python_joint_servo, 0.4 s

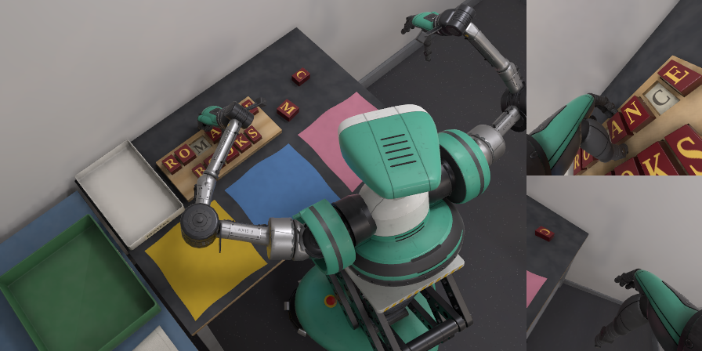R joints 73 77 -12 118 -100 100 -149, 495 -348 179, 0 0 -100, 100 0 0, 96, tips 15 -12 123, 21 106 124, 4 106 125, -13 107 122, -28 104 102. L joints 129 62 -102 112 60 -83 59, 599 288 36, -4 23 -97, -98 -20 0, 59, tips 15 -10 124, 24 -84 125, 7 -84 126, -10 -41 65, -22 -40 58. Torso joints 88. Base. Camera -265 517 1520, 40 -18 -90, -47 -88 -4
right.servo_j([1.282, 1.335, -0.209, 2.064, -1.738, 1.741, -2.606])
right.gripper.move(0.096)
right.move_thumb(0.015, -0.012, 0.123)
right.move_index(0.021, 0.106, 0.124)
right.move_middle(0.004, 0.106, 0.125)
right.move_ring(-0.013, 0.107, 0.122)
right.move_little(-0.028, 0.104, 0.102)
left.servo_j([2.245, 1.084, -1.786, 1.963, 1.051, -1.444, 1.028])
left.gripper.move(0.059)
left.move_thumb(0.015, -0.010, 0.124)
left.move_index(0.024, -0.084, 0.125)
left.move_middle(0.007, -0.084, 0.126)
left.move_ring(-0.010, -0.041, 0.065)
left.move_little(-0.022, -0.040, 0.058)
torso.move(0.088)
base.move(0.000, 0.000, 0.000)

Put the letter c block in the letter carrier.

left.servo_j([2.262, 1.079, -1.764, 1.955, 1.075, -1.469, 1.009])
left.move_thumb(0.015, -0.009, 0.124)
left.move_little(-0.021, -0.040, 0.058)
